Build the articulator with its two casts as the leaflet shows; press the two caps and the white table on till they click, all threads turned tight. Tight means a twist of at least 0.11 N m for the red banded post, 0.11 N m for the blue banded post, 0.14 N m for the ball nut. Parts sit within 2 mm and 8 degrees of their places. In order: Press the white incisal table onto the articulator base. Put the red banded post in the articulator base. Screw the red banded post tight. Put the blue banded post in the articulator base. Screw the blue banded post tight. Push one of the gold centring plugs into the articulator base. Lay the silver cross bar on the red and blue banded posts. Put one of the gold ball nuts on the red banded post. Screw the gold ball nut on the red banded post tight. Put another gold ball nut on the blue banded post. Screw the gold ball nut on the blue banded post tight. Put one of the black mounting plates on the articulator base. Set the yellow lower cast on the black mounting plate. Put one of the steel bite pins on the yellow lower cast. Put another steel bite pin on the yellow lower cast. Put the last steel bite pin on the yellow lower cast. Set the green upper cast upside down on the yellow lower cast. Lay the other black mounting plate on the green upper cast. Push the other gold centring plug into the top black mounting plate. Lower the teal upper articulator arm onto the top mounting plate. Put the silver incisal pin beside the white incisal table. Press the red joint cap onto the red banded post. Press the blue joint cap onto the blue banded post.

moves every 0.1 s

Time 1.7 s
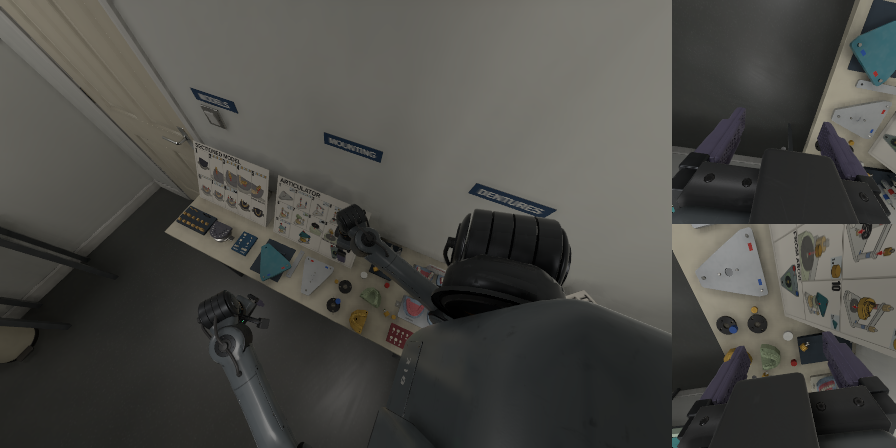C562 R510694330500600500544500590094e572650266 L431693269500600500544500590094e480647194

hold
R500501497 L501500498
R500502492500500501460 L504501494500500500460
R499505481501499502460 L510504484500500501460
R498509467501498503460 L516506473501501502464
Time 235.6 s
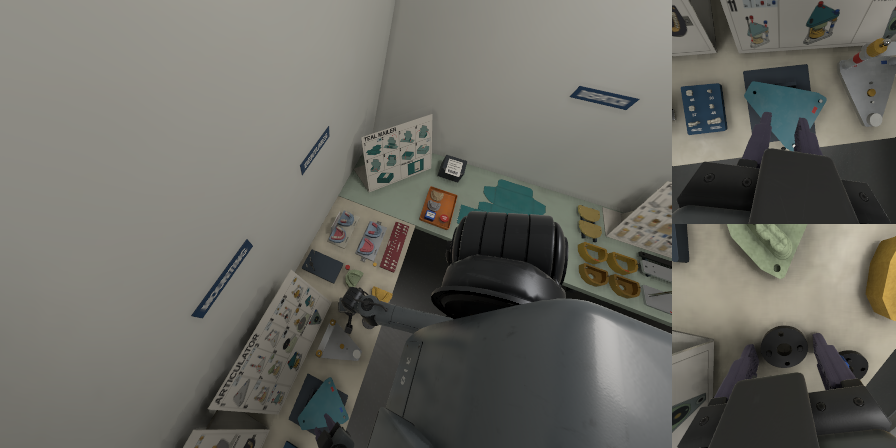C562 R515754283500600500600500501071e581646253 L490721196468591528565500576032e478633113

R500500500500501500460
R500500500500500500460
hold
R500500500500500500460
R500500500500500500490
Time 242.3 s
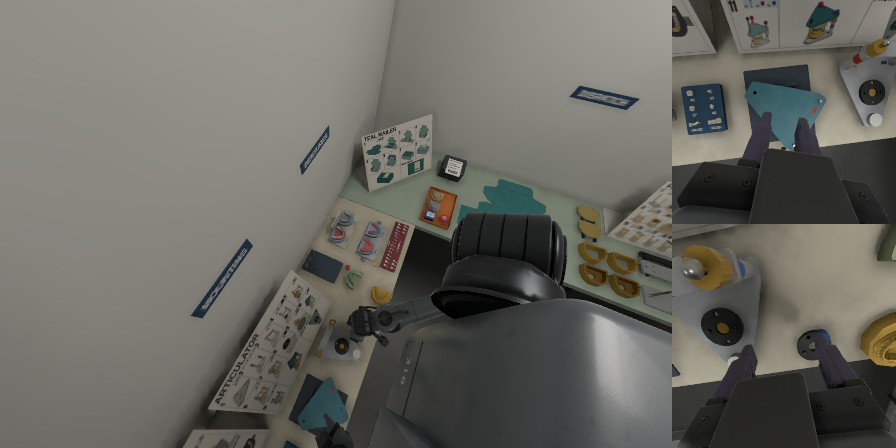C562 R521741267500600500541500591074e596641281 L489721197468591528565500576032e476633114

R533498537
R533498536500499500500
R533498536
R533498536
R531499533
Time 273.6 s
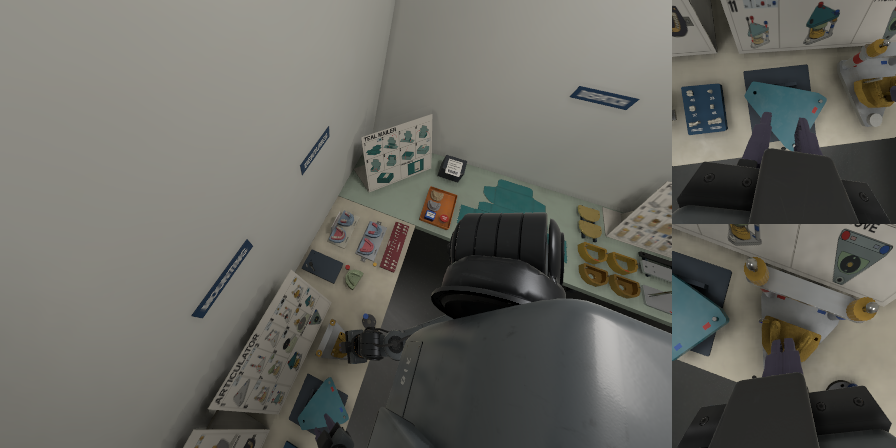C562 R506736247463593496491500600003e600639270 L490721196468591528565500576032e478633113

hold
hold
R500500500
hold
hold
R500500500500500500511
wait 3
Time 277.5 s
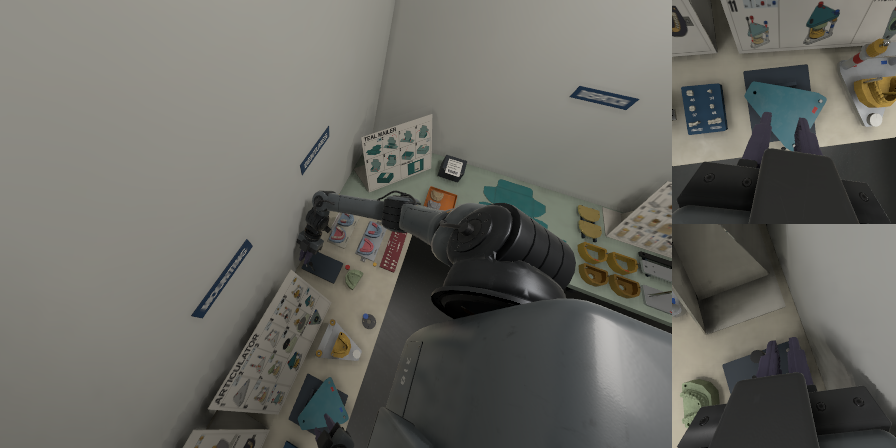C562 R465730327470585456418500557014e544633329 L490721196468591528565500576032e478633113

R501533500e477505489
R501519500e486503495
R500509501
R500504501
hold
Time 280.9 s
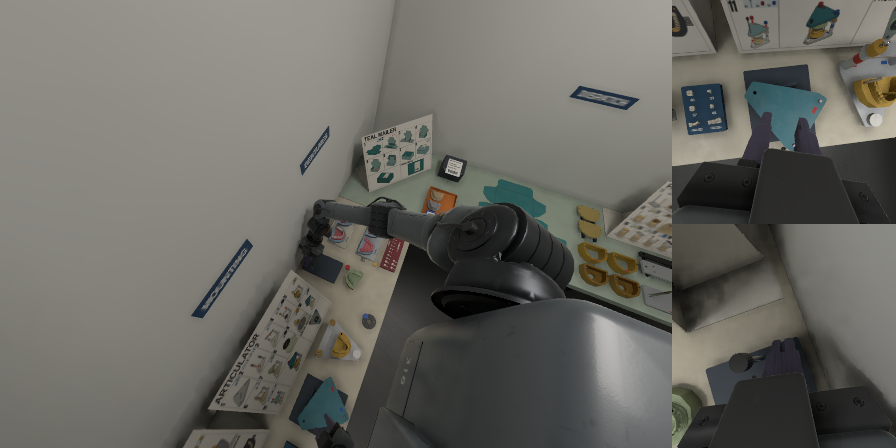C562 R465739327470585457418500557003e535635325 L490721196468591528565500576032e478633113

R500469500
R501460500
R501454499
R504455498
R510461495
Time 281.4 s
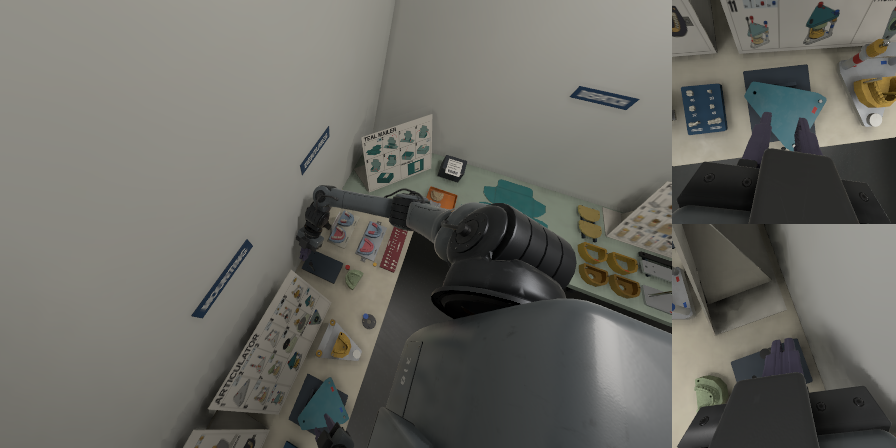C562 R466717327470585457418499557003e551633331 L490721196468591528565500576032e478633113

R521474489e532491509
R532487482499500500500
R535495474499503500500
R531499466499506500500
R525500460499509500500
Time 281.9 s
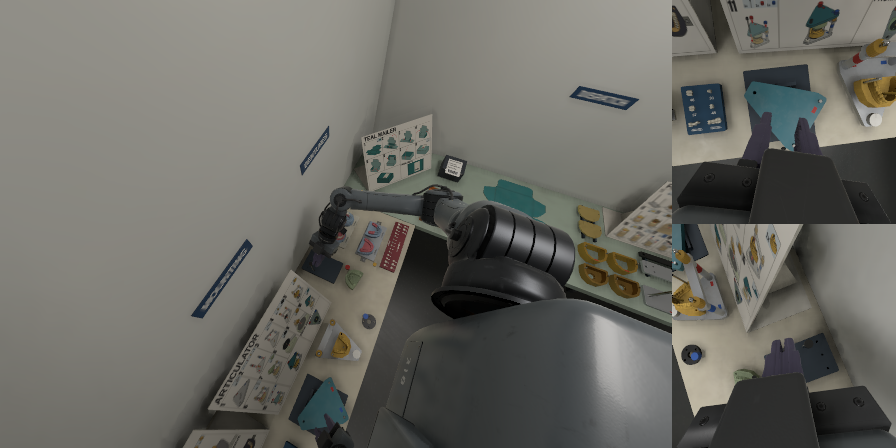C562 R481709316468585458421500561003e572629331 L489721197468591528565500576032e476633114

R519500456500512500500
R517500454500513500500
R516500453500513501500
R516500454500513501500
R517501454500513500500
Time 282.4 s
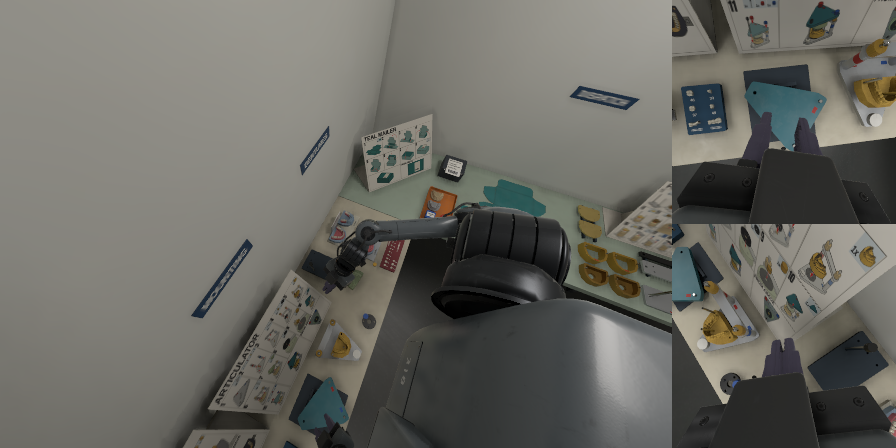C562 R492709290459585467438500578003e593631317 L490721196468591528565500576032e478633113

R517501453500513500500e532502458
R516500453500514501500
R516501454500513501500
R516503458500512500500
R513512466500510500500
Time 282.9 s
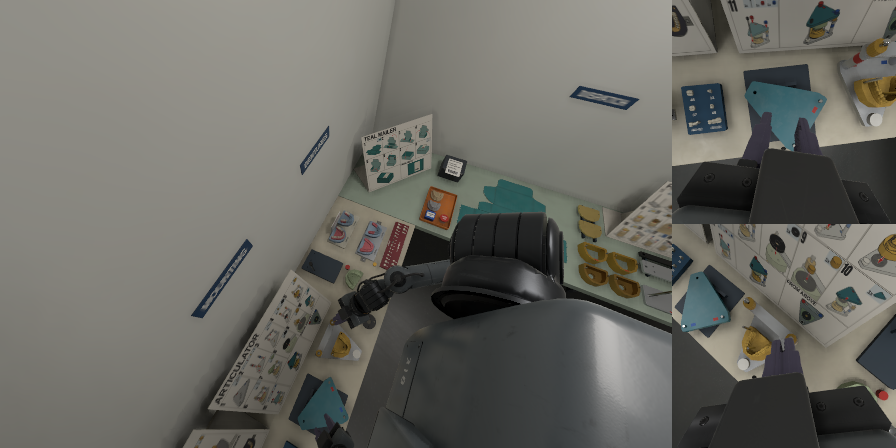C562 R500709265452585478459501591003e608630293 L489721197468591528565500576032e476633114

R509524476501507500500
R504535487501504500500
R502541495
R500537500
R500528500
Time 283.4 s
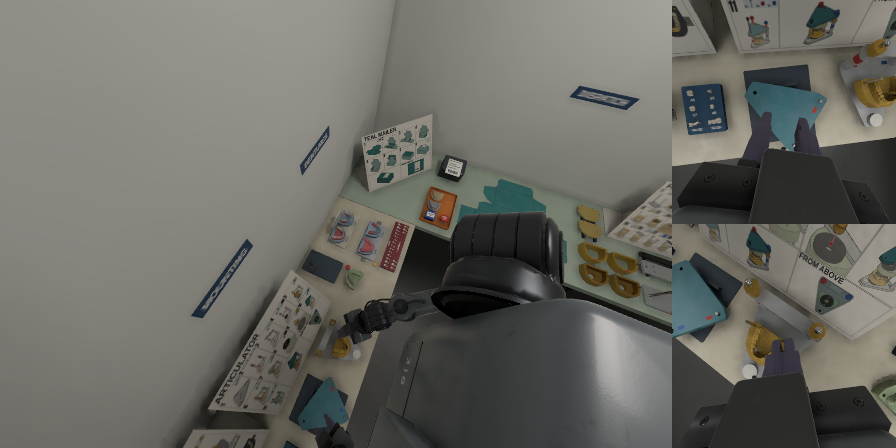C562 R504728258451585482466500594003e607634282 L490721196468591528565500576032e478633113

R500516500
R501507501
R500502501
hold
R500500500
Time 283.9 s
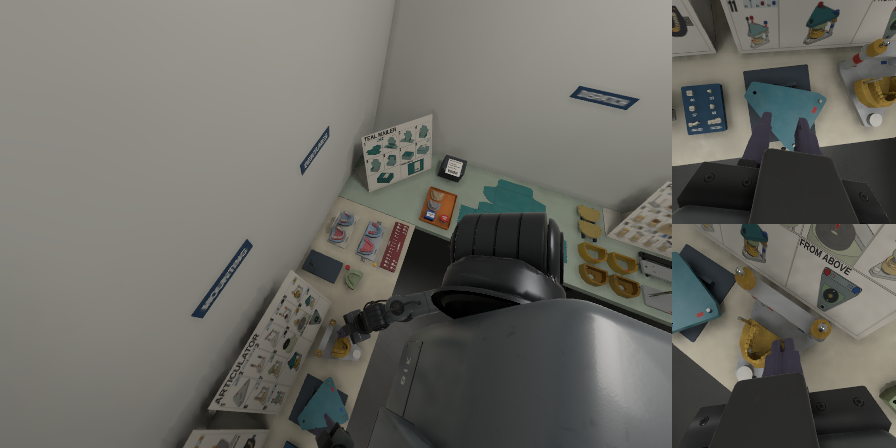C562 R504732258451585482465500594003e605636282 L490721196468591528565500576032e478633113

hold
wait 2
R500501500
R500502500
R500503500
R500504500
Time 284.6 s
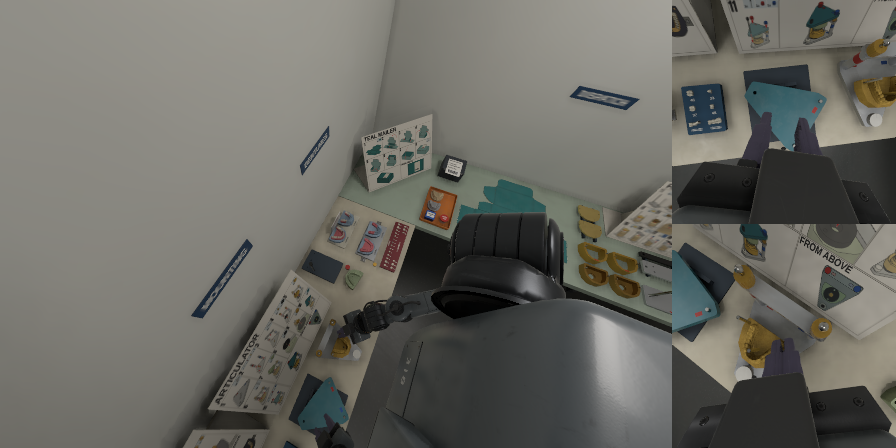C562 R504733258451585482465500594003e605636282 L490721196468591528565500576032e478633113

R500505500
R500506500
R500505500
R500503500
R500502500
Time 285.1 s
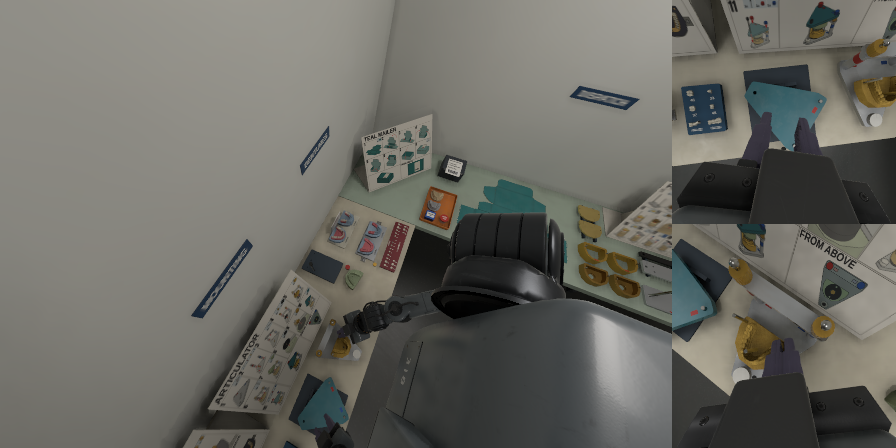C562 R504736258451585482465500594003e603637281 L490721196468591528565500576032e478633113

hold
hold
hold
R500500500500500500511
hold
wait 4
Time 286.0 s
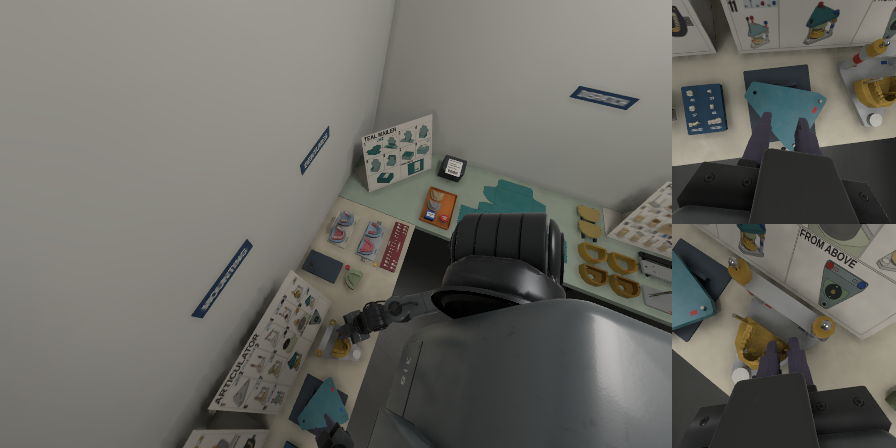C562 R504736258451585482465500594014e603637281 L490721196468591528565500576032e478633113

R500498500
R500495500
R500486500
R501475501
R502470506501499499540
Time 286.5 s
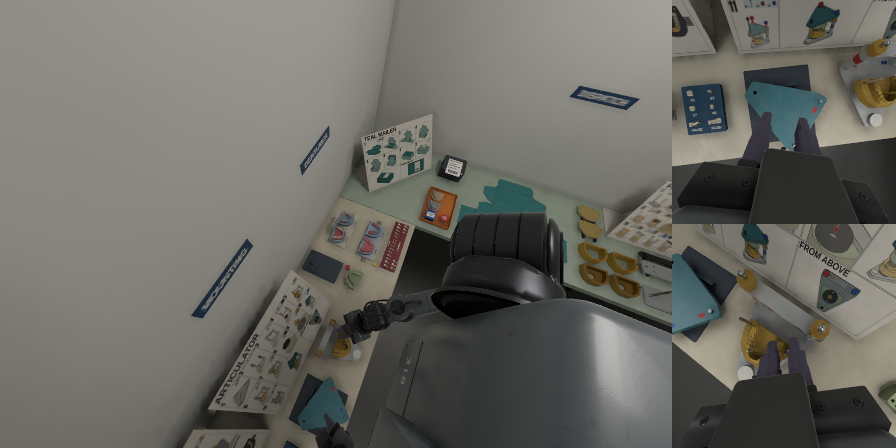C562 R504730258451585482465500594014e606635282 L490721196468591528565500576032e478633113

R504471515503496497540
R506478527504492494540
R510490541507487491540
R512498549508485489540
R513501552508484488540
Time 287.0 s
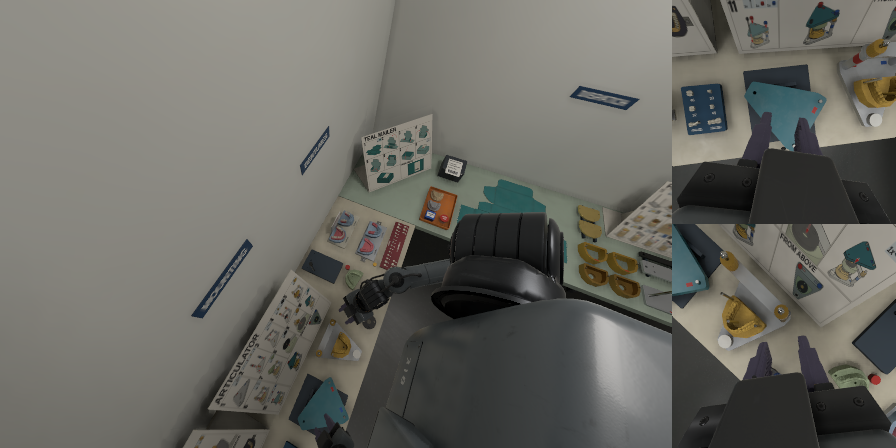C562 R508720275465592484449496586043e606630299 L490721196468591528565500576032e478633113

R514502554509484487532e480501535
R514502555510484487500
R514503554509484487500
R514503554509485487500
R512509547508487489500
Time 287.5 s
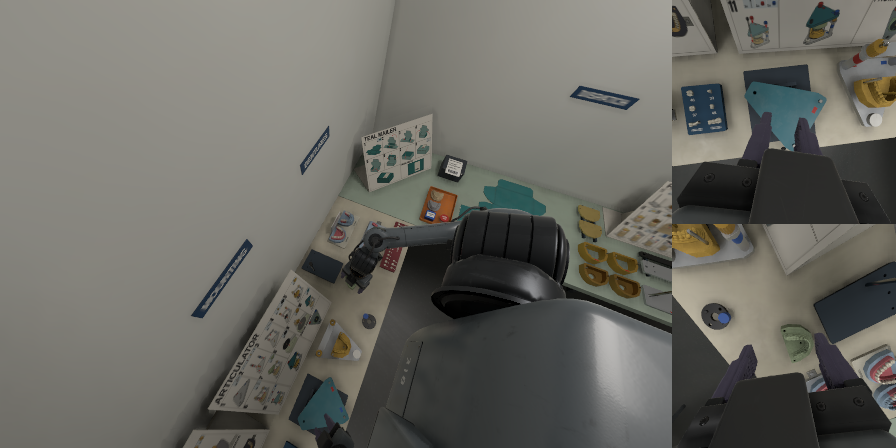C562 R516721305491599495425497566075e595630317 L490721196468591528565500576032e478633113

R509521534505490492500
R505532519503494495500
R502538508502497497500
R501533502
R500520500
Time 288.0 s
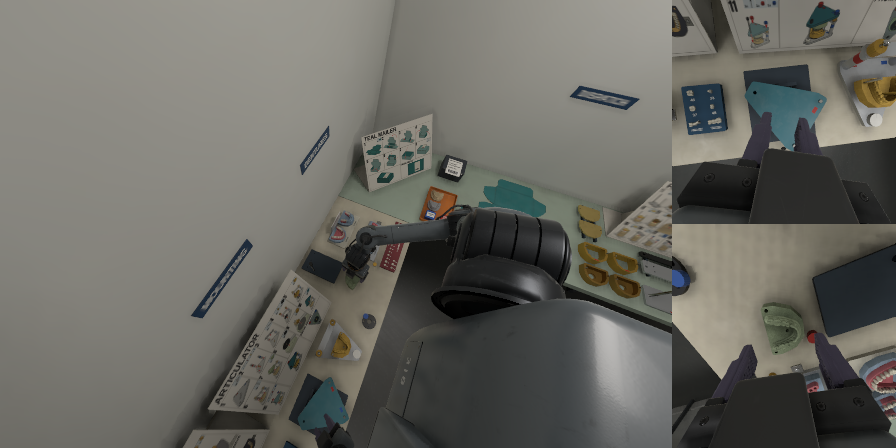C562 R518737315501600500418501557075e587633319 L490721196468591527565500576032e478633113

R500509500
R500504500
hold
hold
hold
R500501500
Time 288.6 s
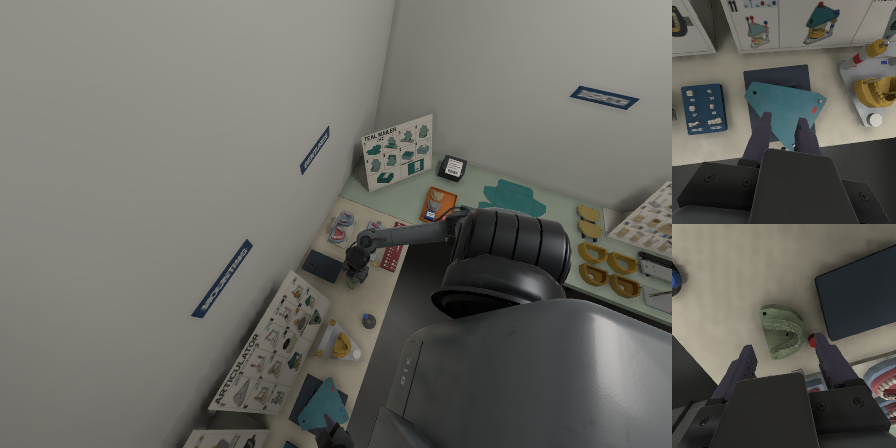C562 R518740315500600500418500557075e587634318 L490721196468591528565500576032e478633113

R500504500
R499509500
R499514500
R500516501500501500500
R501517501
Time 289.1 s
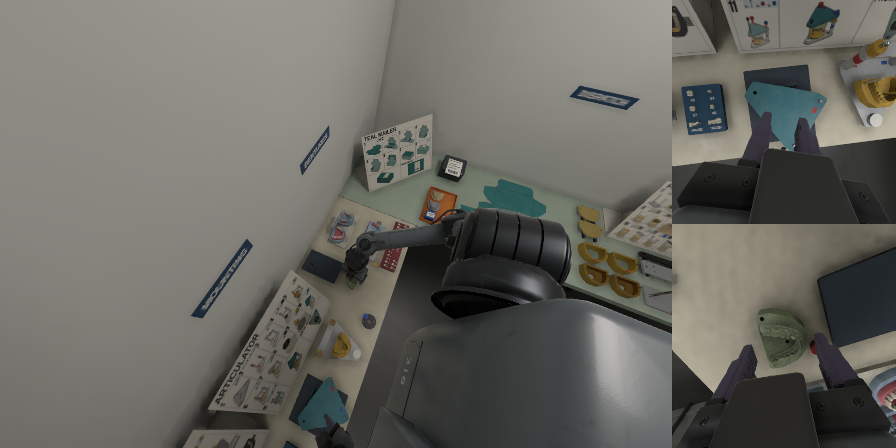C562 R518745315501600500418500558075e585635317 L490721196468591528565500576032e478633113

R500515500
R500511500
R500507500
hold
R500501500
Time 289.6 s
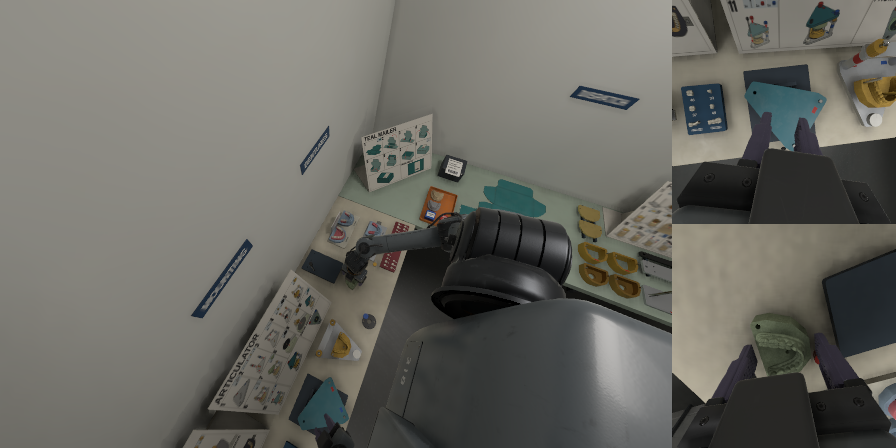C562 R518751315500600500419500558075e582637316 L490721196468591528565500576032e478633113

R500501500500500500460
R500500500500500500460
R500500500500500500460
R500500500
R500500500500500500460
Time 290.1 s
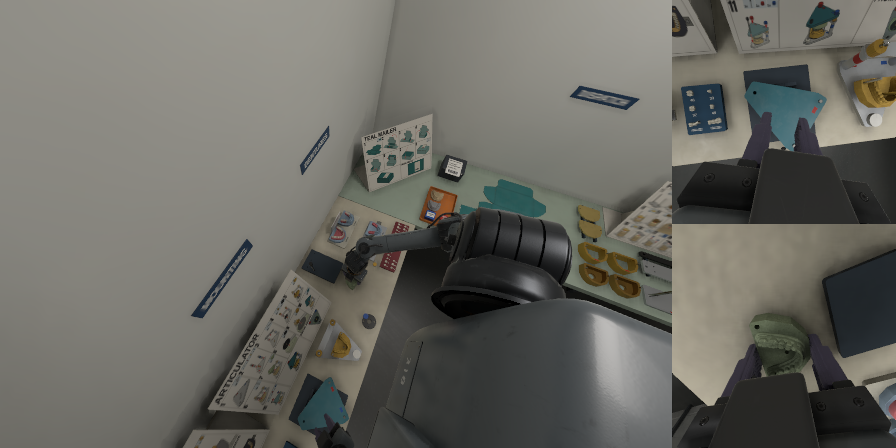C562 R518751315501600500419501558061e582637316 L490721196468591528565500576032e478633113

R500500500500500500490
R500500500500500500490
R500500500500500500490
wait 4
R500497500 L500498501
R500492500 L500496502502502500540
R500482501 L500494507506506501540
R499474499 L500493512511511503540
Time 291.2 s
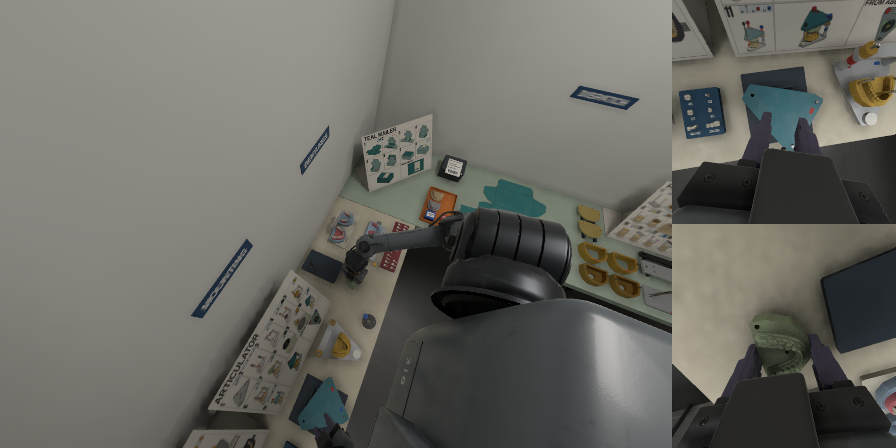C562 R518747315500600500419500558061e584636317 L490719197468589533568497573032e477631112

R500469495498503497500 L502494519517516504540
R500468490496507494500 L503495522521520504537
R499476482493514488500 L503494524523523504500
R497486474490519484500e459523486 L504494523523523504500e481492502
R494491473490518484500e452508512 L503495518520519504500
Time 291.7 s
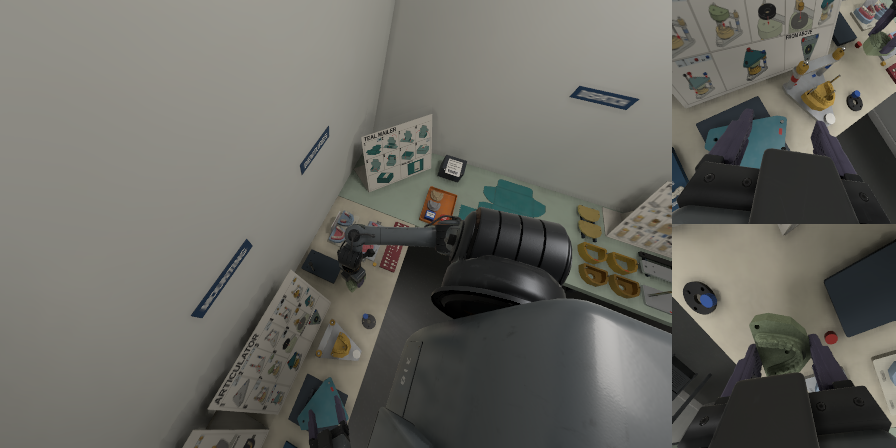C562 R517733308515598488433519572061e577640314 L490716210482567572591483539076e467626110

R497493478491516485500e453490537 L504496516517516503500
R501494482492516485500e457483540 L505496516515515502500
R500493477490518483500e456483532 L503496516517517503500
R498491470488522481500e453485523 L504495517521520504500
R497489468487524479500e457489513 L505494520523522505500
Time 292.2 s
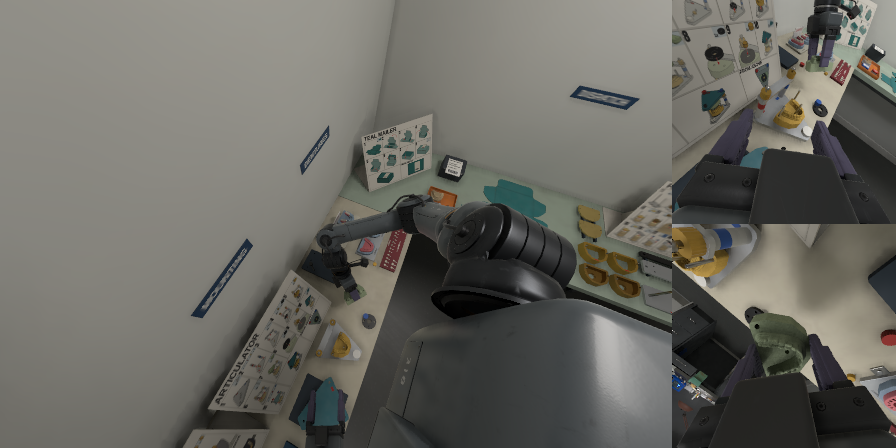C562 R515729294535586463471548583061e552633330 L492714219506537593598482501076e461627116

R496488468487525478500e462494503 L506493520523523505500
R494488467487525478500e468499497 L506493517522522504500
R493489466487525478500e474501494 L505494515520520504500
R493489466487525478500e479503492 L504496511514514503500
R491488467487525479500e484503491 L502498506508508501500
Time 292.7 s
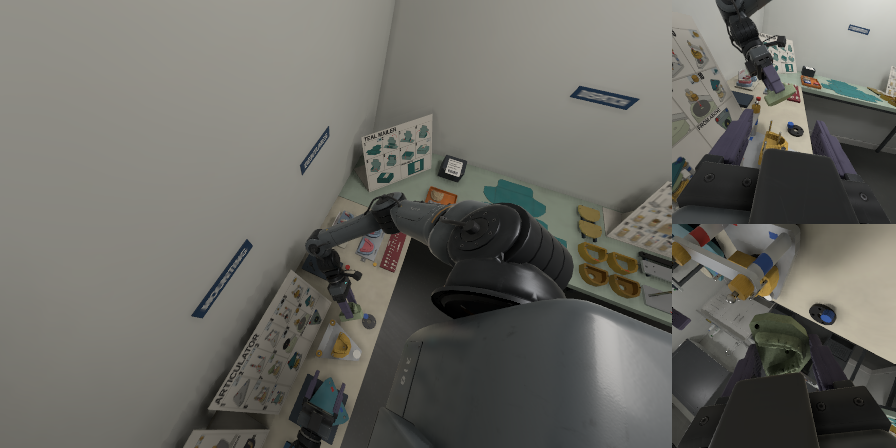C562 R514724275539556427532566568061e537633328 L496711227539503592592498461076e458635131

R490489466487525479500e490504492 L502499501504504500500
R490489467487525479500e497506492
R490489468487525479500e505507493 L500500501
R490489469487525479500e514510491 L500500501
R489489470487525479500e525514487
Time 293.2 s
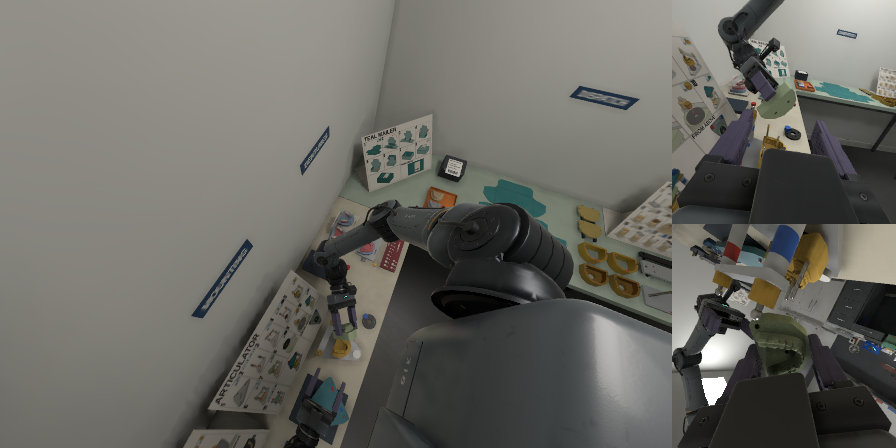C562 R508718257514524404580554525061e538636324 L496710228543500590590499457076e458636133

R489490469487525479500e534517484
R488491470487525479500
R488491471487525479500
R489491474488524480500
R489493476489523482500
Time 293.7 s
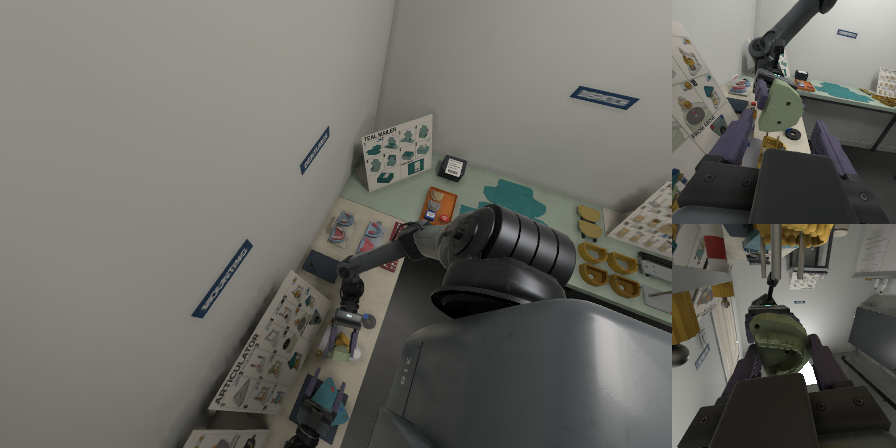C562 R502712241474503403595517475061e560645312 L497710228543500590590499457076e458635133

R492495483492517486500
R495497491495510492500
R497499497498505497500
R498499499499502499500
hold
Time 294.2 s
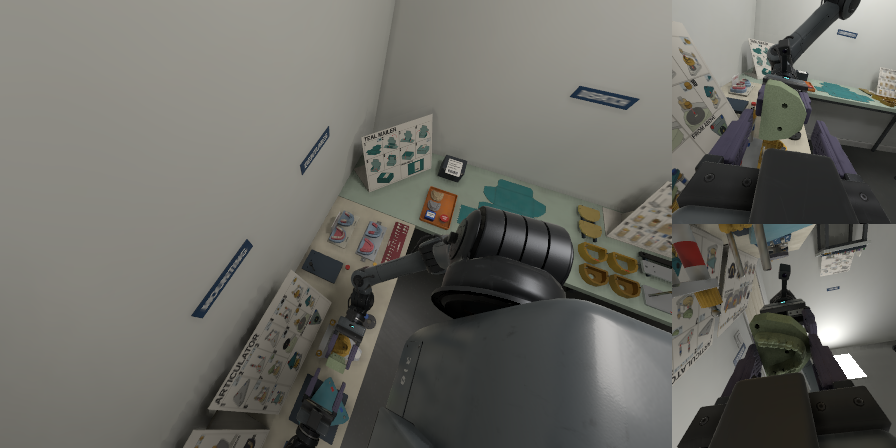C562 R500711236457500410590500457061e571646304 L497710228543500591591499457076e458635133

hold
hold
L501500502
L502500504
L504501508
L505501511500500501500
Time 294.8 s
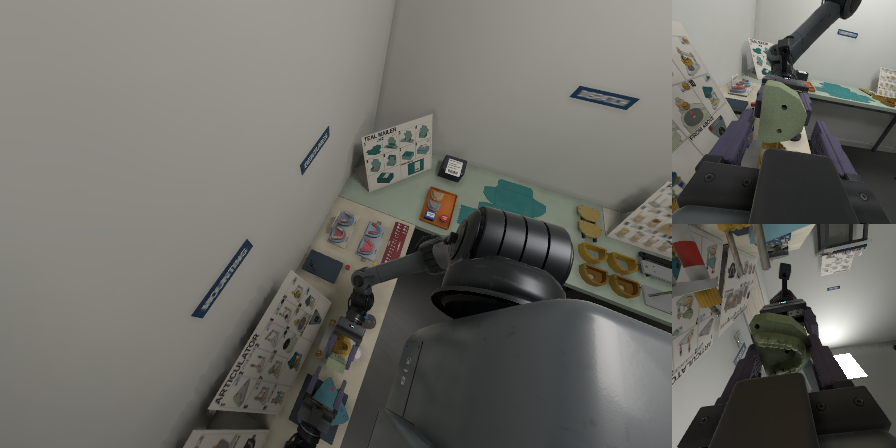C562 R500711235457500410590500457061e571646304 L497711230542500591591499458076e458636134

L505501512
L504500510
L503500507
L502500503
L501500501
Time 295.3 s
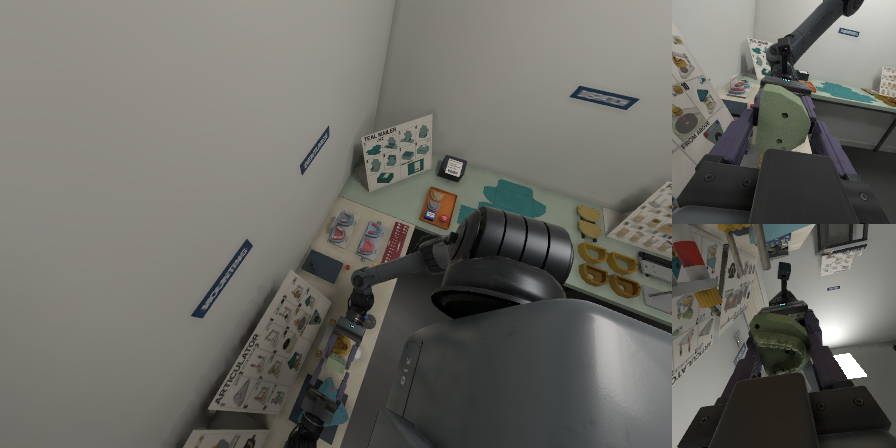C562 R500711236457500410590500457061e571646304 L499711234542500591591500458076e459638136

L500500500500500500460
L500500500500500500460
L500500500500500500460
hold
hold
L500500500500500500460
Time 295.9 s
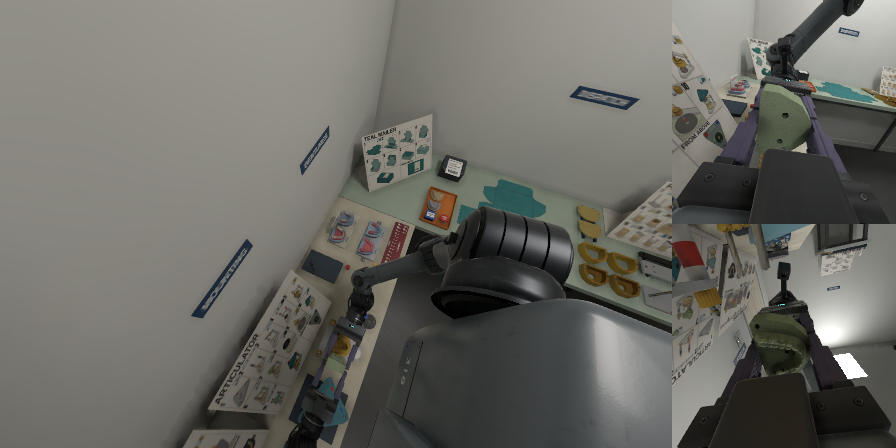C562 R500711235457500410590500457061e571646304 L499711234542500591591500458061e459638136

L500500500500500500490
L500500500500500500490
L500500500500500500490
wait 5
R500500500500501500511
hold
hold
R500500500500500500500
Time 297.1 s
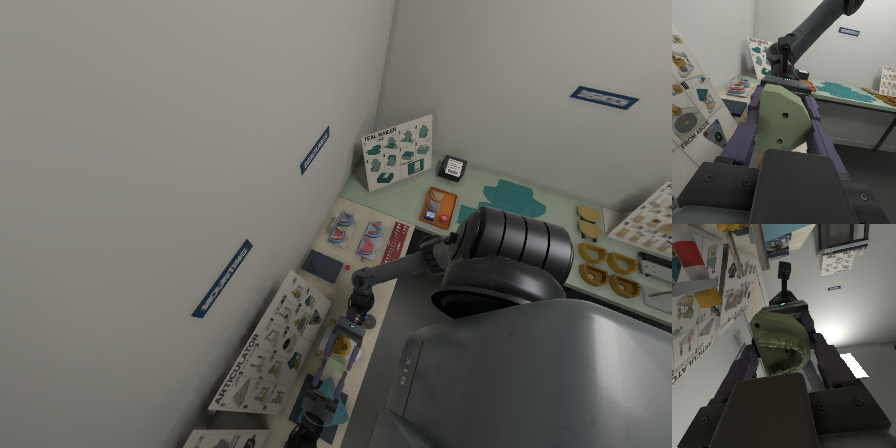C562 R500711235457500410590500457072e572646304 L499711234542501591591500458061e459638136

R501500501 L500499500
R502500504
R505500510
R509501516502499501500
R512502520507496503500 L500500501499500500500
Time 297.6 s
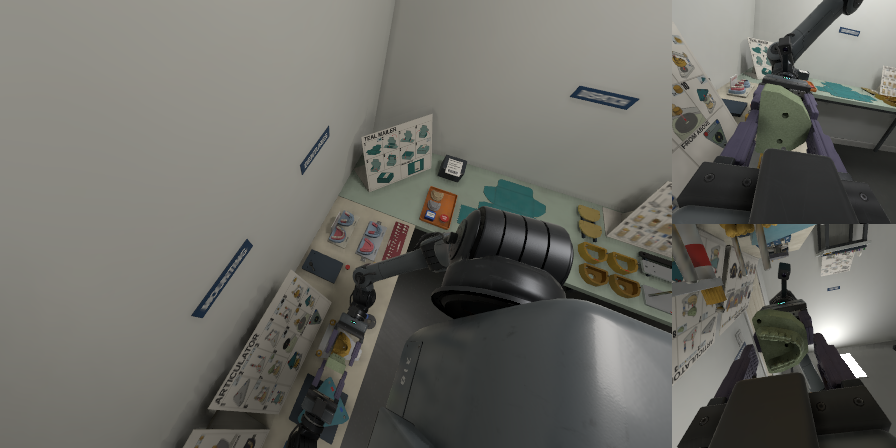C562 R502711240457501410590501457072e573645306 L499711234542501591591500458061e459638136

R514502521513492507500 L501500503497500501500
R516503521519489510500 L502501506491500505500
R518505520524486512500 L503504509482500509500
R518506520526484513500 L505507511474500512500
R517506521527484514500 L506507511470500514500e473482508
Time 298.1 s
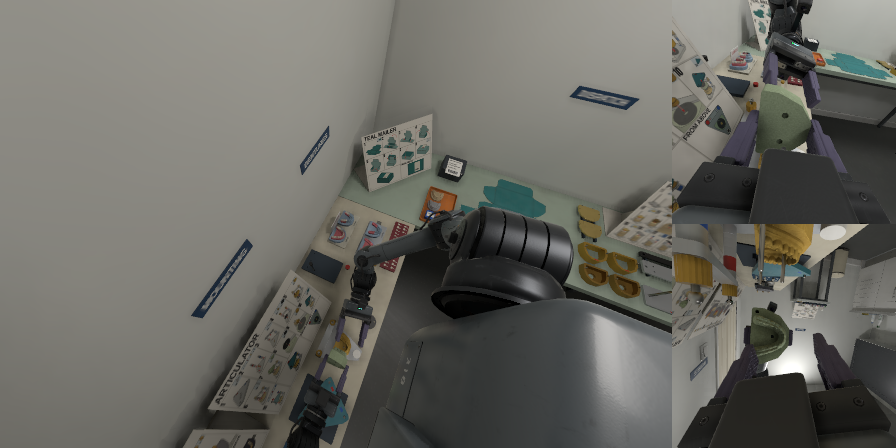C562 R511713251475530408594531485072e578636320 L501713238540530587591500458061e450631136

R518505522527485514500 L506507511469501514500e476487518
R518505523527485514500 L506507510468501515500e482493527
R517505524527484514500 L506507509468500515500e487499539
R516505524528484514500 L505506509468500515500e490503554
R514504523526486513500 L503504509470500514500e493502570
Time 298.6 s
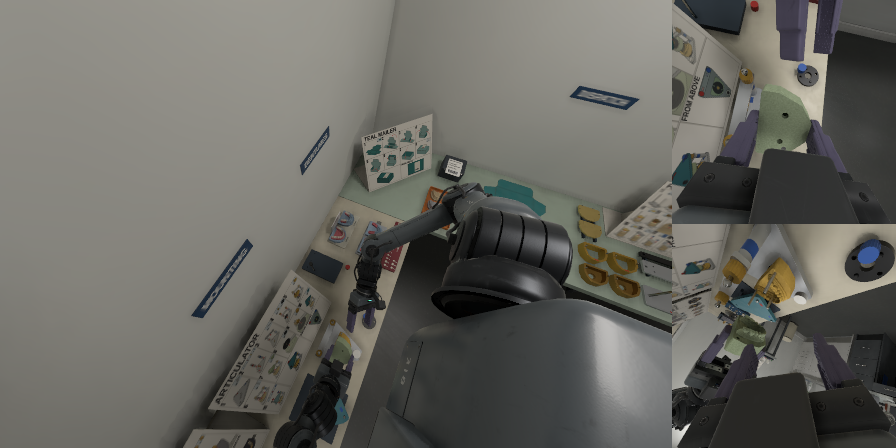C562 R520716264487569429579551534072e586623332 L505717243525583550590499457061e441629154

R513503521522488511500 L502503508473500513500e500499578
R512503519521488510500 L501503507475500512500e512499580
R512503521523487511500 L501506506476499512500e526504574
R513503524525486513500 L501511506478499511500e537509564
R514502525527485514500 L503515504484499507500e533508542
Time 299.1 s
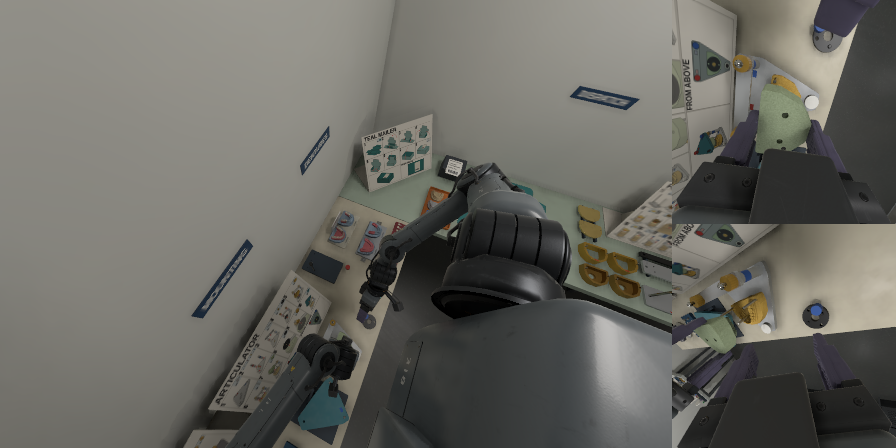C562 R527718276482591462554542573072e592612337 L505721247503600507590500457061e449630193

R513501524527485514500 L502518502491499504500
R511501524527485514500 L500515499
R512502525527485514500 L501508500
R511504521523488512500 L501503500
R508507516518491509500
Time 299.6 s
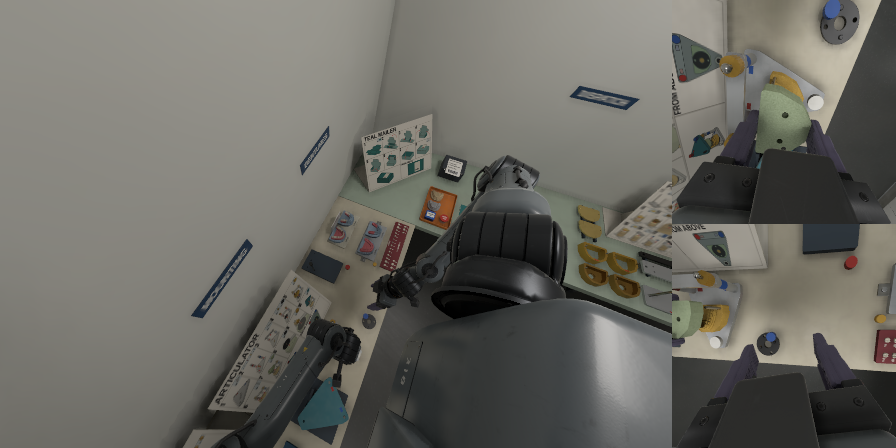C562 R534719289464593500523509597072e601606334 L506727247500600499591500458061e456632198

R504508510511494506500
R501507504505498503500
R500504502
R500502499 L500500500
hold
